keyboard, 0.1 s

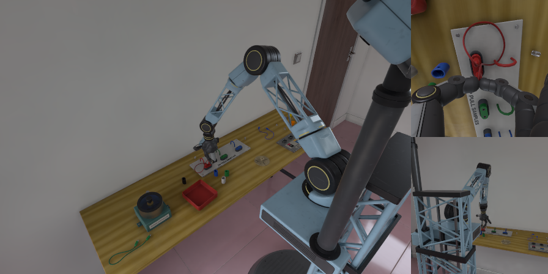R -25 986 1120, -3 100 6, -47 -6 88, 0, tips 0 -12 159, 30 121 161, 0 9 161, -30 122 159. Base. Camera 1051, -3 59 81, 100 5 0

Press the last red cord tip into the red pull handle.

> f3 thumb 0 2 -1 index 0 -1 1 middle 0 -1 -1 ring 0 -2 1
